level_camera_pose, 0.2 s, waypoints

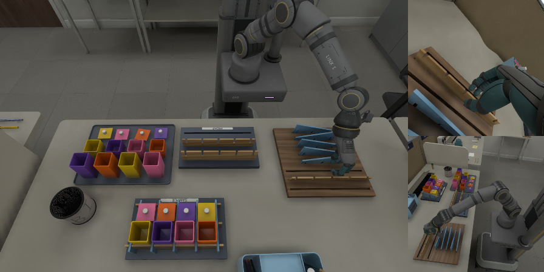R 406 611 289, 0 100 0, -2 0 -100, 16, tips 13 25 104, 20 54 105, 5 54 105. Base. Camera 694, -1 83 55, 100 1 0
R601653322500600500498500400016t500500500i500500500m500500500 B500500500

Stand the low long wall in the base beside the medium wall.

R597664316500600500500500400017t499500500i500501500 B501501500
